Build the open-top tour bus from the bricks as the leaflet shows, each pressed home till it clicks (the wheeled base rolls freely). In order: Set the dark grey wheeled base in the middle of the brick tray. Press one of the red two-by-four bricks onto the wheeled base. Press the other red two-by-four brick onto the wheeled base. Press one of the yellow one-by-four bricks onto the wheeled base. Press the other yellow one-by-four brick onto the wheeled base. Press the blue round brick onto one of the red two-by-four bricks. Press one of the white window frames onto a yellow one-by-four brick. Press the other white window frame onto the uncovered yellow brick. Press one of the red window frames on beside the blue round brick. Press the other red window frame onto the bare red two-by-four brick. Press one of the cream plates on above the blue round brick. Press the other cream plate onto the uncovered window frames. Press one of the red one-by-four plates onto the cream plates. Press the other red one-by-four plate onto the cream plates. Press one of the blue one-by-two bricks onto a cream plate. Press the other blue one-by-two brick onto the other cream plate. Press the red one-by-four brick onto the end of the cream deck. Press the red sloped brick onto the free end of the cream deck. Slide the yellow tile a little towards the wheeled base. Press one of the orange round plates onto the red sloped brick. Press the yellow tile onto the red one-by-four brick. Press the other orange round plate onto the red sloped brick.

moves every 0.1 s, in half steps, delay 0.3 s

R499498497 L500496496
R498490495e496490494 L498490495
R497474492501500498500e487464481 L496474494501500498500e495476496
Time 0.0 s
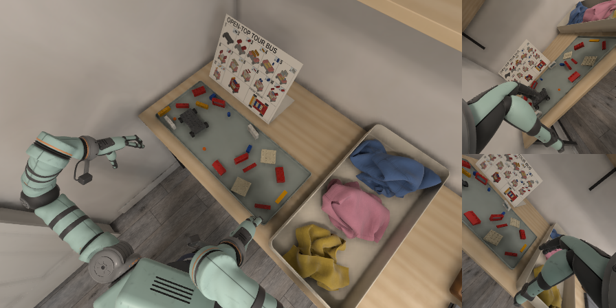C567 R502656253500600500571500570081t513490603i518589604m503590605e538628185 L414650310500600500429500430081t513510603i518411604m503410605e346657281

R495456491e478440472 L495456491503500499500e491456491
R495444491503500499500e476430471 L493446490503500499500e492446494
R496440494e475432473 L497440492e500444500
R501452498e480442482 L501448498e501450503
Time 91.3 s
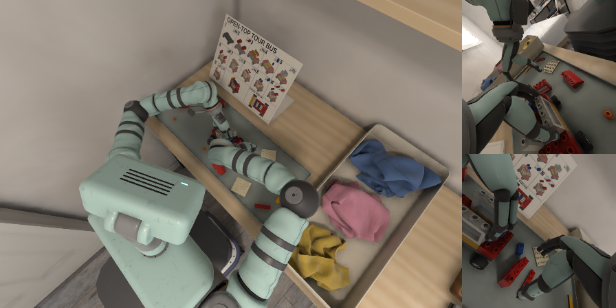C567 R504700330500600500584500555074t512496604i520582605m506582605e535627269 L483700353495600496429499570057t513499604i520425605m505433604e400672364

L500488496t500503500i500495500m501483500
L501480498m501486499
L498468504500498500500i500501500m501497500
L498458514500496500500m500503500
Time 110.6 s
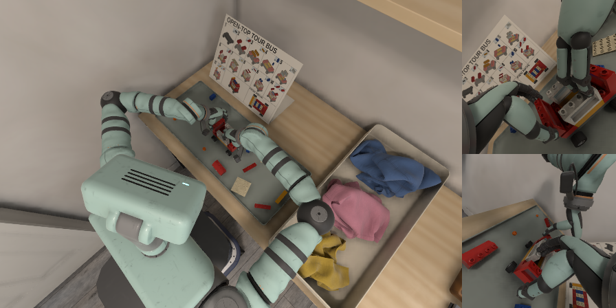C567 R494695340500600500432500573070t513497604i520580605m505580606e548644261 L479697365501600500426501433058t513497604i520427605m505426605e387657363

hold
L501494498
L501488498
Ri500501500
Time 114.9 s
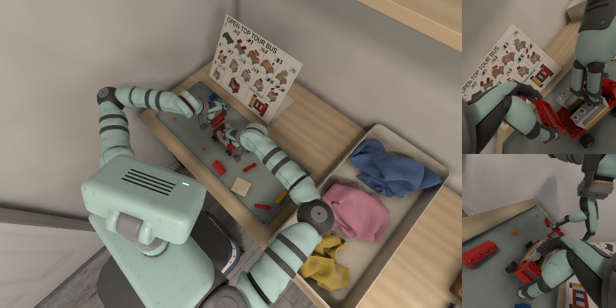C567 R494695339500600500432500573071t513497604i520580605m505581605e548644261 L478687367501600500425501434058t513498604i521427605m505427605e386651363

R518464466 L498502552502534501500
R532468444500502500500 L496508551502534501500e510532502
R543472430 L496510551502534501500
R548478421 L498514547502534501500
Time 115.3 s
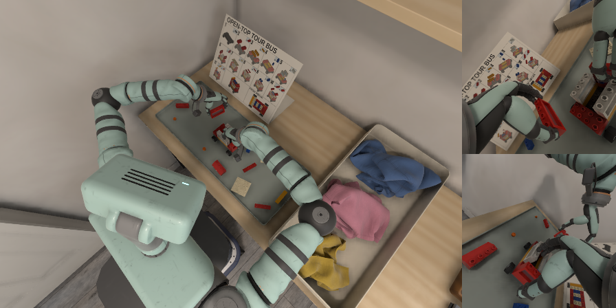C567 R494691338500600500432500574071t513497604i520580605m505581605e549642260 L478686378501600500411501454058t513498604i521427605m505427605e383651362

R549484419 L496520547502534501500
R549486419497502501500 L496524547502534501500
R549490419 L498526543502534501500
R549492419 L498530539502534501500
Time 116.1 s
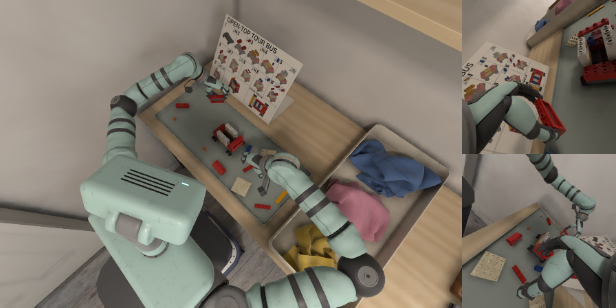C567 R512683310500600501434499575071t513497604i520580605m505581605e566637227 L477695398500600499400500501058t513498604i521427605m505427605e393664364

R549500417 L501530503503524499500
R549500419 L500522500504514502500
R549504419499502502500 L499516497
R548508421 L497512497
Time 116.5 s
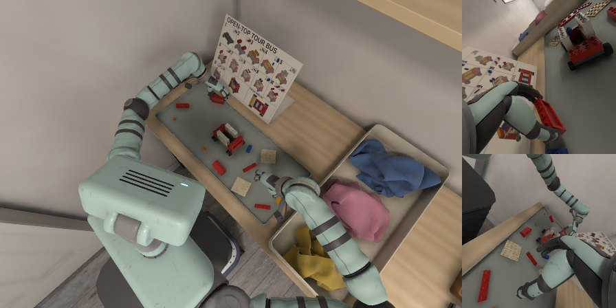C567 R523683292500600501435500576071t513497604i520580605m505581605e569635206 L476705405500600499404501527058t513498604i521427605m505427605e402670365

R543510427 L499508497
R533514443498500499500
R522518462 L498498499
R511510481
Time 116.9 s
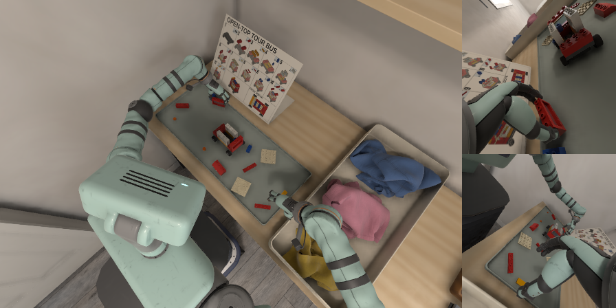C567 R533684274500600501436499576071t513497604i520580605m505581605e565634184 L477710405500600500406500535058t513498604i521427605m505427605e404672364

R503502493
hold
hold
Lt501484500i499508500m500507499
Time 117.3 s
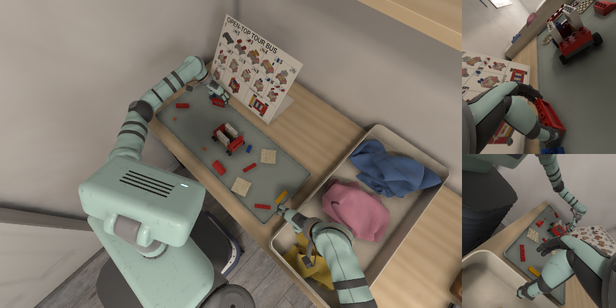C567 R540687264500600500436500576071t513497604i520580605m505581605e561633175 L477711405500600501406500535058t513498604i521427605m505427605e405672364

Lt500495500i500503500m500502500
Lt500501500i500499500m500499500
Lt500501500i500499500m500499500
Lt500501500i500498500m500498500
Lt500502500i500497500m500497500
Lt500505500i500493500m500494500
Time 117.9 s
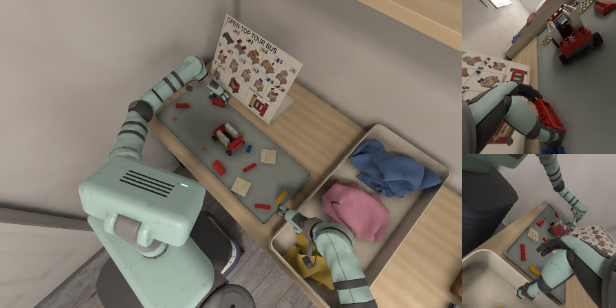C567 R540687263500600500436500576071t513497604i520580605m505581605e561633175 L477711405500600501406500535061t513500604i521426605m505425605e405672364

Li500493500m500494500
Lt500502500i499495500
hold
Li499500500m500499500
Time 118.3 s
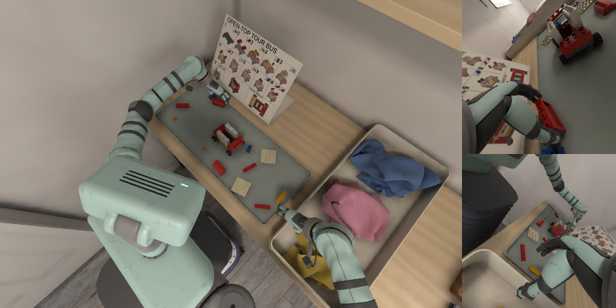C567 R540687263500600500436500576071t513497604i520580605m505581605e561633175 L477711405500600501406500535070t513503604i521420605m505421605e405672364

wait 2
L499492497
L499482497
L499466497
L499458497
L499470497
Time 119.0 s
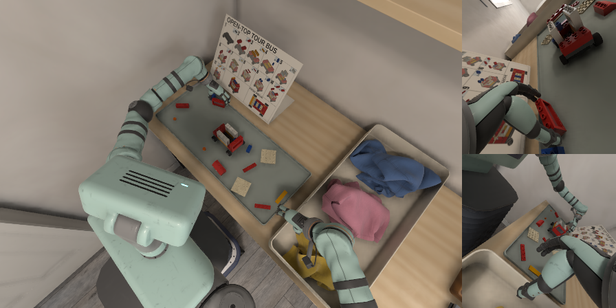C567 R540687263500600500436500576071t513497604i520580605m505581605e561633175 L477711405500600500406500535074t513504604i520418605m505418605e405672364

hold
hold
hold
hold
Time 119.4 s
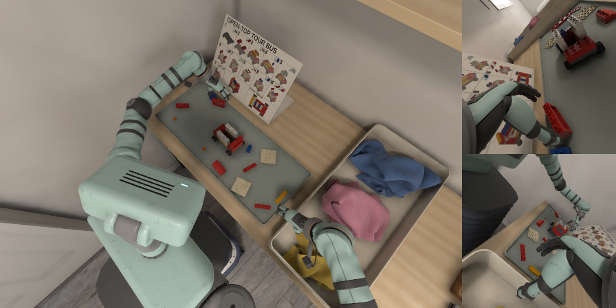C567 R540687263500600500436500576071t513497604i520580605m505581605e561633175 L477704405500600501406500535074t513504604i520418605m505418605e404669365

L496514498500502500500
L496530498500504500500
L498530499
L498520499
L496508498
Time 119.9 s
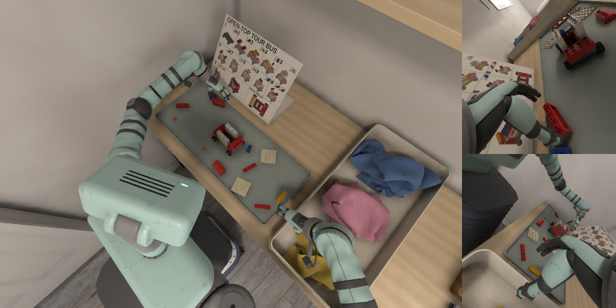C567 R540687263500600500436500576071t513497604i520580605m505581605e561633175 L476706405500600500406500535074t513504604i520418605m505418605e404669365

L499500497
L499496497500500500500
L499496497
R497496501 Lt500496500i500504500m500503500
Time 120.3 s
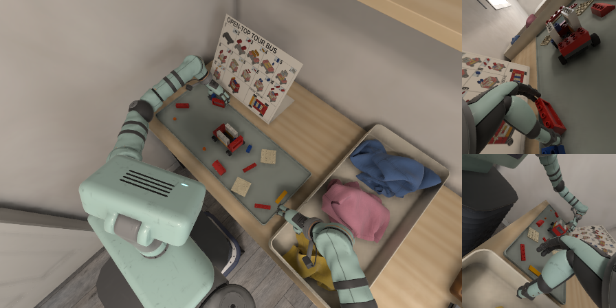C567 R540687264500600500436500576071t513497604i520580605m505581605e561633175 L476711405500600500407500537074t513504604i520418605m505418605e405672364

R489486515 L499498497t500494500i500506500m500505500
R478478534 L499500497t500494500i500506500m500505500
R463480556 Lt500494500i500506500m500505500
R454484571e530508587 Lt500494500i500506500m500505500
R451488578500498500500 Lt500499500i500501500m500505500
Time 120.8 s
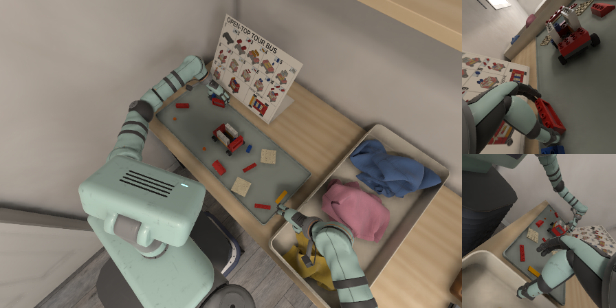C567 R540687264500600500436500576071t513497604i520580605m505581605e561633177 L476711405500600500407500537070t513502604i520420605m505419605e405672364

R448492579 Lt500495501i500503501m500501500
R447494581 L498496499t500487501i500506501m500504500
R448496579 Lt500479499i499510500m500507499
R448498579502498501500 L499492497t500479499m500508499
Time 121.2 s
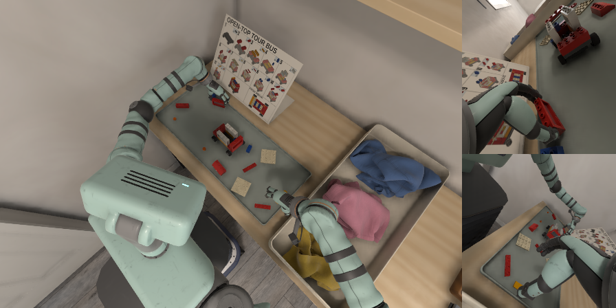C567 R530683280500600499435501576071t513497604i520580605m505581605e567635194 L476711405500600500407500537061t513498604i520425605m505425605e405673364

R448500579 L499486497500498500500i499510500m500509499
R449502578e480502596 L498472495500490500500
R449502578503500499500 L500460491500480500500
R449504578 L499452482500472500500t502481499
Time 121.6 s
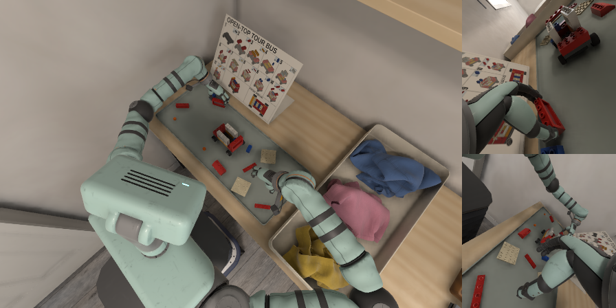C567 R519683298500600499434501575071t513497604i520580605m505581605e568636217 L476711405500600500407500537059t513496605i520425605m506425605e405672364

R451508578503498499500 L499448473499468497500
R451512578 L502448468499466497500
R452514575 L502454461500466500500
R458516567 L504460453500466500500
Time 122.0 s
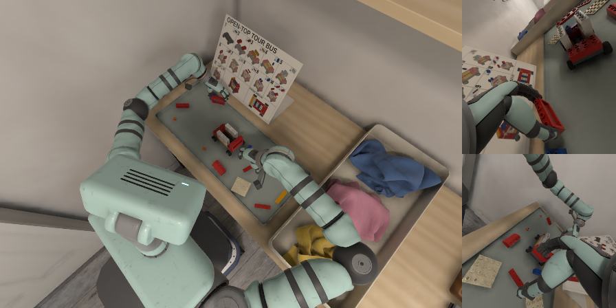C567 R508684316500600499434501575071t513497604i520580605m505581605e563636238 L476704404499600500403499523059t513496605i520425605m506425605e400669364

R466518555504500502500 L502464448498466499500
R476520537504498502500 L502466448498466499500
R485522522 L503470446498466499500
R494520508 L504474444500466500500
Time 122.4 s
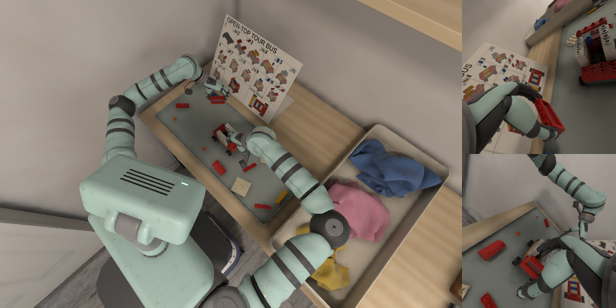C567 R498688333501600499433501574071t513497604i520580605m505581605e553640255 L477694396500600501400500497059t513496605i520425605m506425605e390662364

R500516500 L504478444500466500500
R501510498 L504480444498466499500
R499506497 L504482444498466499500
L503486442498464499500
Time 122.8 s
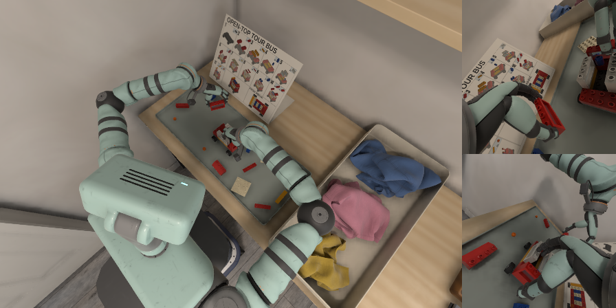C567 R494692339500600500432500574071t513497604i520580605m505581605e548644261 L477689386500600500403500474059t513496605i520425605m506425605e384654362

L505492443498466499500
Rm500499500 L505500452500470500500
L503504464500476500500
L500502480498486499500
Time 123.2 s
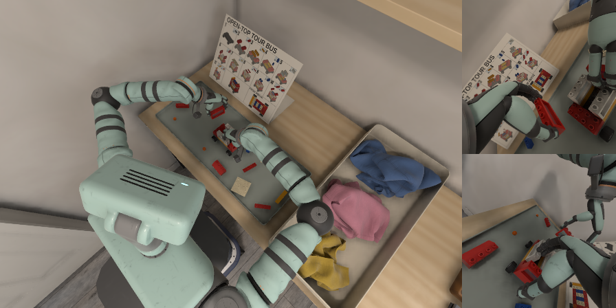C567 R494695339500600500432500574071t513497604i520580605m505581605e548645261 L478686374500600501413500450059t513496605i520425605m506425605e384649362

hold
L499498497
hold
hold
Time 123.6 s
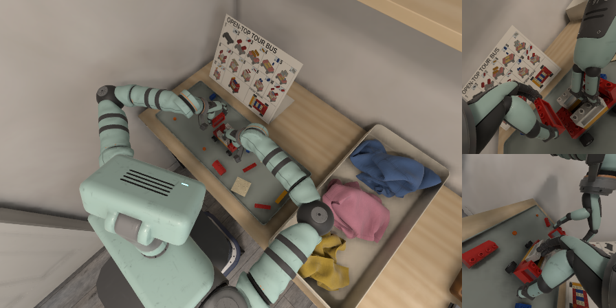C567 R494695339500600500432500574070t513497604i520580605m505581605e548645261 L479686365501600500426501433059t513496605i520425605m506425605e388649364

hold
L500516496499500502500
L500536496
L499542497501498503500
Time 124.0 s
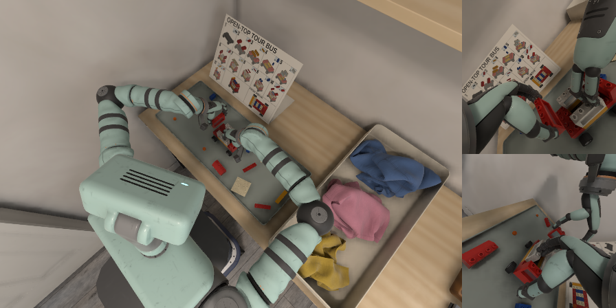C567 R494695339500600500432500574070t513497604i520580605m505580605e548645261 L479687365501600500426500433059t513496605i520425605m506425605e388650364

L499540497
L502524496
L500508496
L499504497
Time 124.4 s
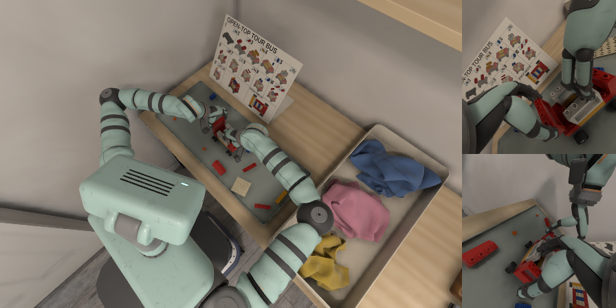C567 R494695339500600500432500574070t513497604i520580605m505580605e548645261 L478695365499600500427499432059t513496605i520425605m506425605e388653364

L499504497
hold
hold
R501500498 L499502497
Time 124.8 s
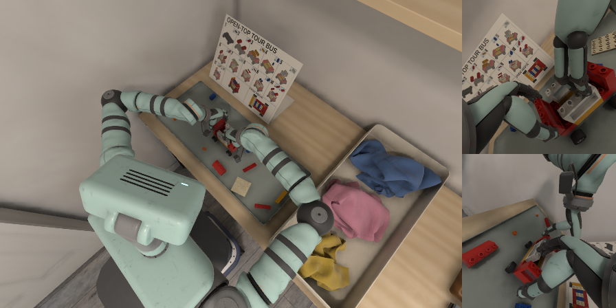C567 R494695339500600500432500574070t513497604i520580605m505580605e548645261 L478698365499600500427499432059t513496605i520425605m506425605e388655364

R501502498 L499504497
L499508497
L499510497
L499514497
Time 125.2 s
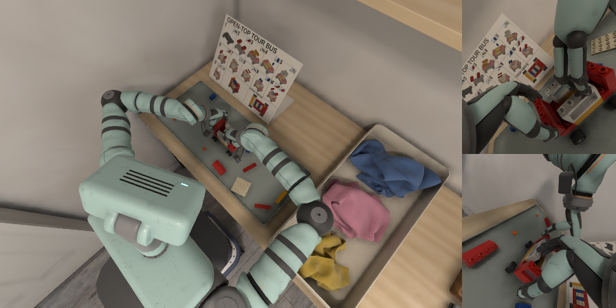C567 R494695339500600500432500574070t513497604i520580605m505580605e548646261 L479698365499600500427499432059t513496605i520425605m506425605e388656364

Ri499501500m500501500 L499514497
Rm500501500 L499512497
hold
hold
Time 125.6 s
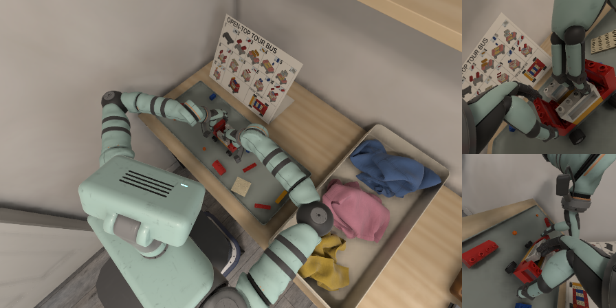C567 R494695339500600501432499574070t513497604i520580605m505580605e548646261 L479699365499600500427500432058t513496605i520425605m506425605e388657364

L499506497t500490500i500505500m500504500
Ri500499500 L499502497t500499500i500500501m500500501
R501498498 L499498497t500501500i500499500m500499500
R499496497i500499501 L499494497t500502500i500499500m500499500
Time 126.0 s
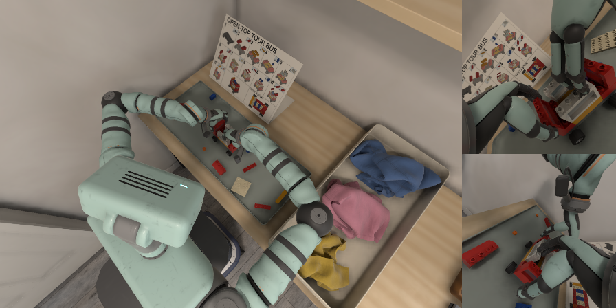C567 R494695339500600501432499574071t513497604i520581605m505581605e548646261 L479699365499600500427500432058t513496605i520425605m506425605e388657364

R499488497 L499492497t500502500i500498500m500498500
R501480494e500482500 L499492497t500502500i500497500m500497500
R502472481500504500500i500499500 Lt500503500
R505472465500510500500 L500492496m500498500
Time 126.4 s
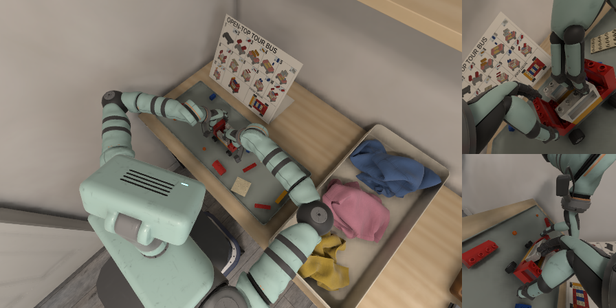C567 R494695340500600500432499574071t513497604i520581605m505581605e548646261 L478699365499600500427499432062t513498605i520423606m506423605e388656364

R512486441500516500500i500500499 L502488496i500499500
R516504422500520500500 L502482496
R518518414500520500500 L510468492500502500500
R518528414498520499500 L523458484
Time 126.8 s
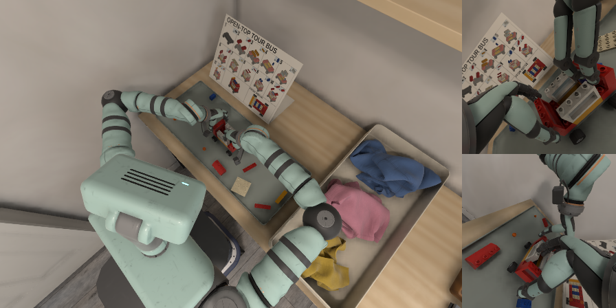C567 R495690335500600500436500577071t513497604i520580606m505581605e551640258 L478698365499600500427499432068t513501605i520420606m506420605e388656364

R516536417497522501500 L548460472500502500500
R515542421497522501500 L571468460500504500500
R514554432498520499500 L584480453500504500500
R511558443500520500500 L587492450
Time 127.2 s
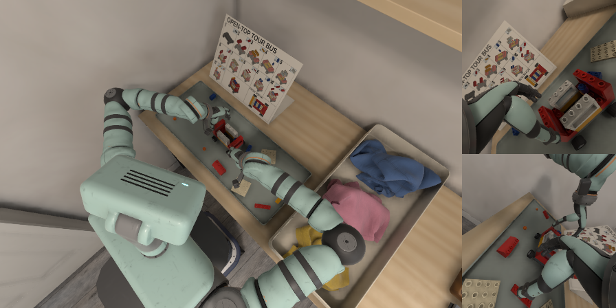C567 R499695316500600501450500586071t513497604i520580605m505581605e559636245 L482692363499600500426499433069t513502605i520420606m506420605e391654365

R506554463500518500500 L585502449501504498500
R502542481500516500500 L583510448
R500522491 L582518452501504498500
L581526454501504498500e590536473
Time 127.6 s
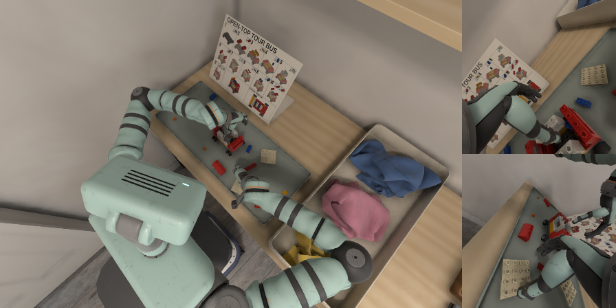C567 R501707303500600500464500593071t513497604i520580605m505581605e565643236 L501689353499600499424498435069t513502605i520420606m506420605e413657368

L578536455501504498500
R498498499 L573546457
L559556463499504497500
L543560474
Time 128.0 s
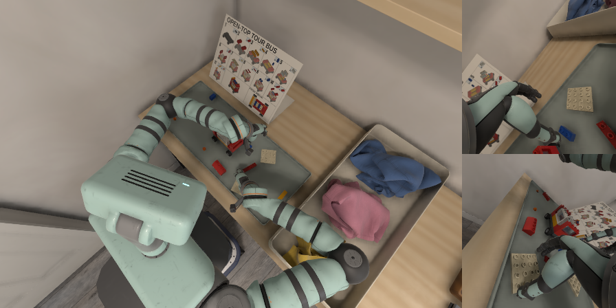C567 R502712301500600500469500595071t513497604i520580605m505581605e565649234 L517693343499600500423499437069t513502605i520420606m506420605e434662364

L525556485499504497500
L510546493
L502524496
L498506499501500498500
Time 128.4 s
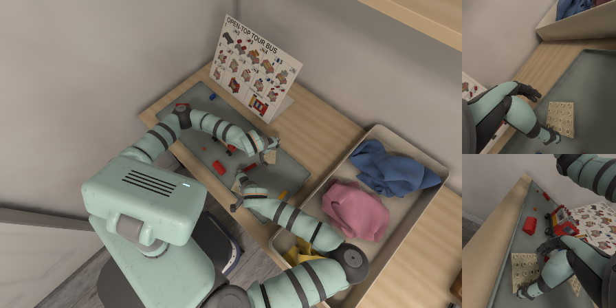C567 R502712301500600500469500595071t513497604i520580605m505581605e565649235 L531706335499600500421499439069t513502605i520420606m506420605e447671356

hold
hold
hold
hold
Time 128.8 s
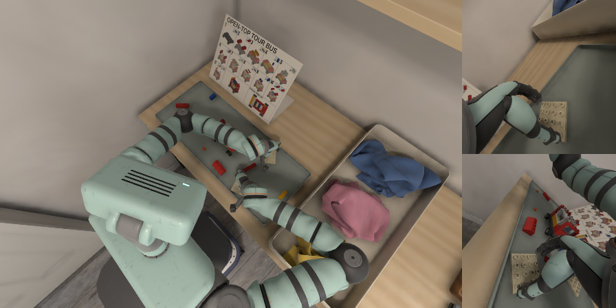C567 R502712302500600500469500595071t513497604i520580605m505581605e565649235 L532711335500600500420500440069t513502605i520420606m506420605e447675355

R498498499
L497498501
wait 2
R498498499
hold
Lt500501500i500499500
Lt500503500i498497500m499510499
Lt500505499i496494499m498533485
Lt500507499i494493499m499539469
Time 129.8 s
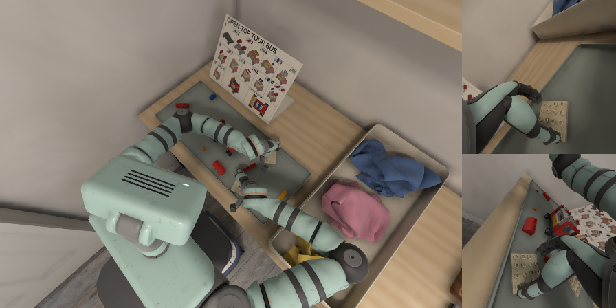C567 R502712302500600500469500595071t513497604i520580605m505581605e565649235 L532712335500600500420500440069t513502605i520420606m506420605e447675355

Lt500506499i495495499m501530464
Lt500504499m501513475
hold
Lm500502494
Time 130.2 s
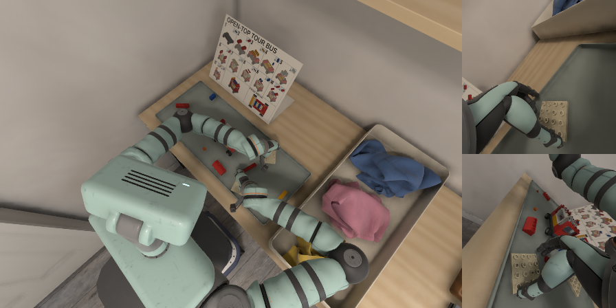C567 R502712302500600500469500595071t513497604i520580605m505581605e565649235 L532712335500600500420500440061t513508604i515412604m504456583e447675355

Lm500500496
hold
hold
L498500499t500492500i499505501
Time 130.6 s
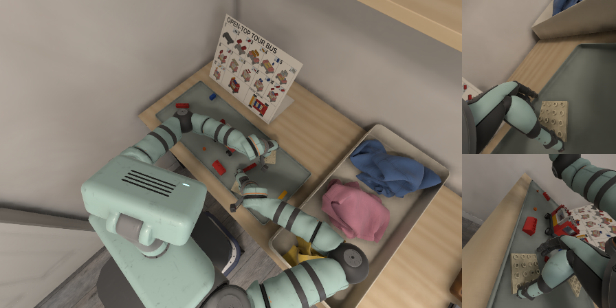C567 R502712302500600500469500595071t513497604i520580605m505581605e565649235 L532712335500600500420500440059t513510603i513413604m505464565e447675355

L498502499t500487497i499510496
L498504499t500484490i500512491
L498504499t500487487i500509488
L499504497t500489490i500509489
L499504497t500500499i500502499
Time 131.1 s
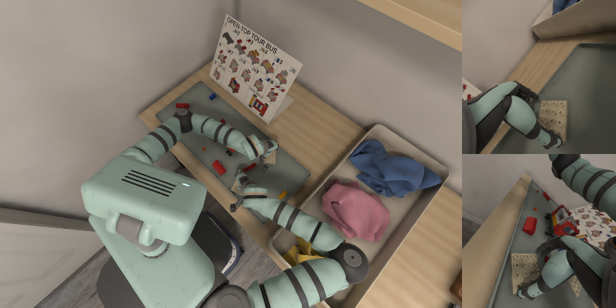C567 R502712302500600500469500595071t513497604i520580605m505581605e565649235 L532712335500600500420500440050t513503603i512419606m505463563e447675355

L498504499t500497500i501503500m500500498
L496504498t500497499i500502498m500500499
L496502498t500497497i500502496
L498502499i500501497m500500501
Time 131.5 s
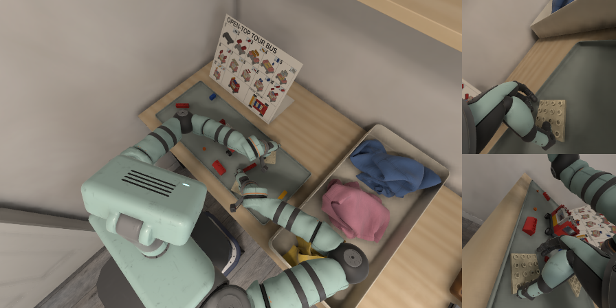C567 R502712302500600500469500595071t513497604i520580605m505581605e565649235 L532714335500600500420500440029t513489592i513431593m505463563e447676354

L501504498t500499499i500501499
L499504497t500497499i501505499m500500499
Lt500499500i500502500m501500500
Lt500498500i500503500
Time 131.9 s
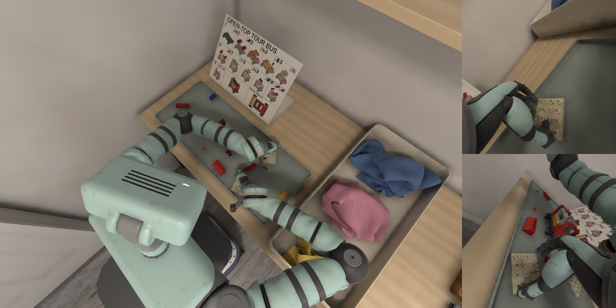C567 R502712302500600500469500595071t513497604i520580605m505581605e565649235 L532715335500600500420500440026t513487591i513433591m505463562e446677354

Lt500501501i500499501m500500501
hold
L498498499t500501500
L500502500
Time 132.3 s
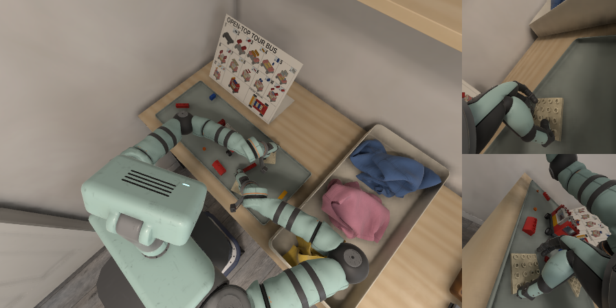C567 R502712302500600500469500595071t513497604i520580605m505581605e565649235 L532716335500600500420500440023t513485591i513436591m505463562e446677354

L500506500
L498504499
L498500499
hold
hold
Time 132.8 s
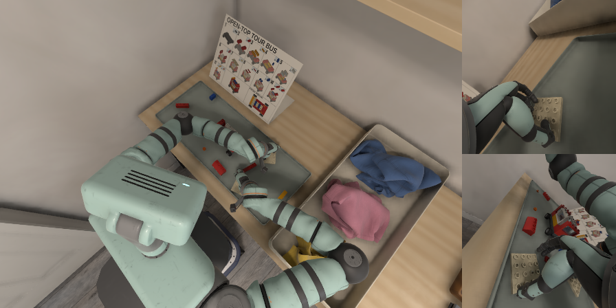C567 R502712302500600500469500595071t513497604i520580605m505581605e565649235 L532717335500600500420500440024t513486590i514435592m505463563e446678354

hold
L498498499
L498500499
L498502499
L498502499
L499502497
L499502497
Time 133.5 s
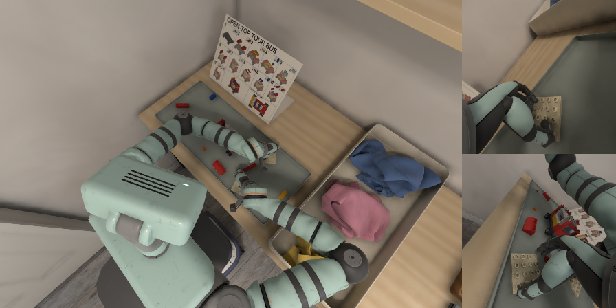C567 R502712302500600500469500595071t513497604i520580605m505581605e565649235 L532718335500600500420500440024t513486590i514435592m505463563e446678354

L498504499
L498506499
L498498499500500500500
hold
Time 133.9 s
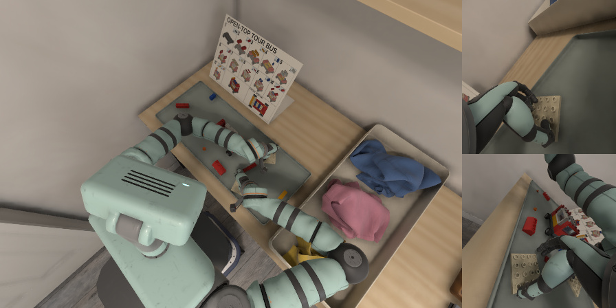C567 R502712302500600500469500595071t513497604i520580605m505581605e565649235 L532719335500600500420500440024t513486590i514436591m505463563e446679354

hold
hold
Li499499500
hold
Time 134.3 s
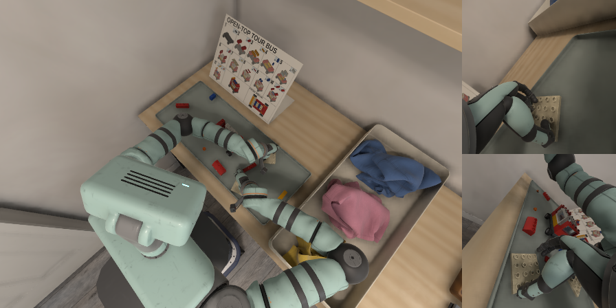C567 R502712302500600500469500595071t513497604i520580605m505581605e565649235 L532719335501600500420501440024t513486590i514436591m505463563e446679354

Lt500499500i499501500
L498498499499502502500t501496500i501505500
hold
Lt501496500i501505500
Li500505500
Lt499503500
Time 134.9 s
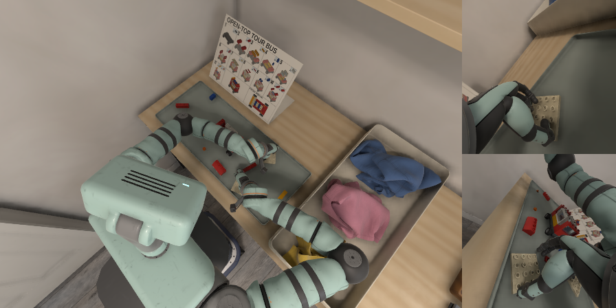C567 R502712302500600500469500595071t513497604i520580605m505581605e565649235 L532719335500600500420500440022t513485590i514437591m505463563e446679354

Lt500502500i500501500
Lt500498499i500502499m500500499
Lt501493499i501505498m500500497
Lt500491498i501507497
